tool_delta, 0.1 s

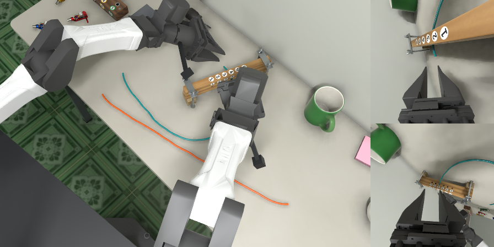R 153 804 384, 19 69 70, -93 35 -9, 34. L 97 881 585, 84 53 12, -50 84 -21, 26. Camera 941, 0 92 39, 100 0 0

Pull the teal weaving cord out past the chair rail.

R500500500500500500500 L500504507500500500500
